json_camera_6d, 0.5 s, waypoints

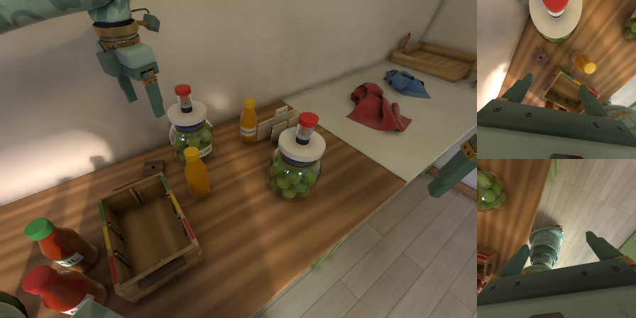R 334 54 273, 0 70 72, 94 25 -24, 110. L -206 -122 453, 0 69 72, 80 43 -42, 90. Base. Head 20 46. Camera 512, 0 -70 -72
{"right": {"position": [0.334, 0.054, 0.273], "rotation": [0.343, -0.673, 0.656, 0.939, 0.245, -0.239], "gripper": 0.110}, "left": {"position": [-0.206, -0.122, 0.453], "rotation": [0.606, -0.575, 0.550, 0.796, 0.435, -0.422], "gripper": 0.090}, "base": [0.000, 0.000, 0.000], "head": [0.350, 0.799]}

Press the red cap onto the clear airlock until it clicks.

{"done": true}
